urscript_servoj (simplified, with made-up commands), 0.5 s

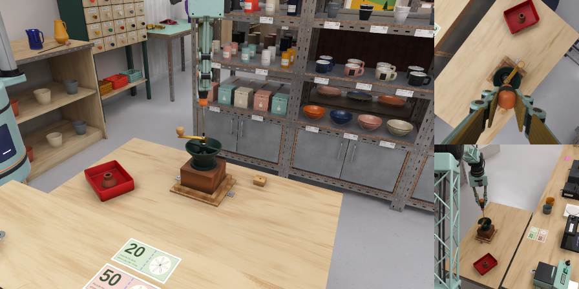R joints -19 34 96 0 51 166, 776 259 1162, -1 0 -100, -54 84 1, 31. Torso joints 226. Base. Camera 1169 -457 1417, -38 78 -49, 89 45 2
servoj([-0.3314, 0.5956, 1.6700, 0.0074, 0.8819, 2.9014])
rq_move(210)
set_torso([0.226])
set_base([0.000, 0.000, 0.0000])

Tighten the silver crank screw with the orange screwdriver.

servoj([-0.3348, 0.5860, 1.6751, -0.0005, 0.8766, 2.3078])
rq_move(223)
set_base([0.000, 0.000, -0.0003])
